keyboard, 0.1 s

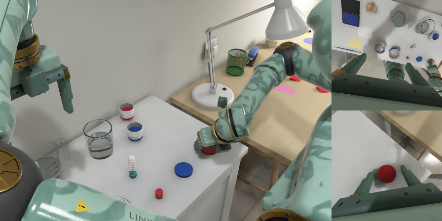R 137 654 697, -14 84 53, 97 0 26, 76. L -222 351 431, 0 100 0, 68 0 73, 110. Camera 676, 0 60 80, 100 0 0

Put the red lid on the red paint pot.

R> f2
